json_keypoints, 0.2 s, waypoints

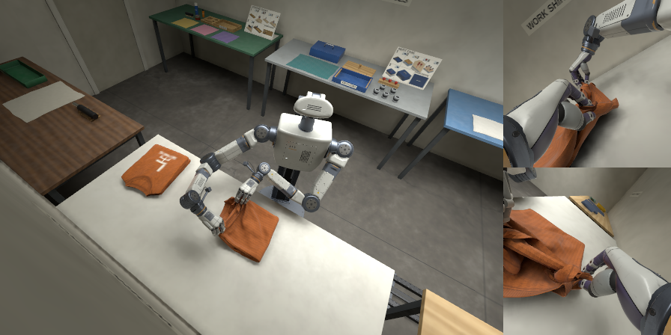R 586 -319 99, 9 26 -96, 32 91 27, 5, tips 16 36 125, 22 55 127, 9 55 128, -12 46 122, -28 49 110. L 397 -276 95, 48 -31 -82, -79 26 -56, 2, tips 17 -36 124, 22 -54 127, 8 -53 126, -13 -49 122, -28 -50 110. Base. Camera 1034 -132 1183, -63 -9 -77, -22 97 7
{"right": {"points": [575.6, -349.5, 214.7, 582.4, -329.7, 95.9, 590.3, -307.5, 102.6], "thumb": [16.3, 35.5, 124.9], "index": [22.1, 54.9, 126.6], "middle": [9.5, 55.1, 127.8], "ring": [-12.5, 46.5, 121.7], "little": [-27.5, 48.7, 109.5]}, "left": {"points": [339.3, -238.8, 193.4, 388.4, -272.8, 88.8, 405.8, -278.5, 101.1], "thumb": [16.5, -36.4, 124.1], "index": [21.6, -53.7, 126.6], "middle": [7.6, -53.1, 126.3], "ring": [-12.6, -48.6, 121.7], "little": [-27.6, -49.5, 109.6]}, "base": [0.0, 0.0, 0.000]}

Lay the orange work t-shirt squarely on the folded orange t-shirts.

{"right": {"points": [575.4, -348.4, 217.7, 583.0, -326.7, 99.5, 589.7, -308.6, 104.9], "thumb": [20.8, 75.8, 103.3], "index": [18.8, 29.9, 114.7], "middle": [5.4, 38.8, 119.4], "ring": [-12.5, 46.6, 121.7]}, "left": {"points": [339.1, -238.2, 196.6, 389.3, -272.4, 92.6, 405.1, -277.4, 103.8], "thumb": [20.1, -74.9, 103.8], "index": [18.6, -28.7, 114.5], "middle": [5.1, -40.0, 119.3], "ring": [-11.5, -43.4, 119.1], "little": [-27.6, -49.3, 109.5]}, "base": [0.1, 0.2, 0.000]}
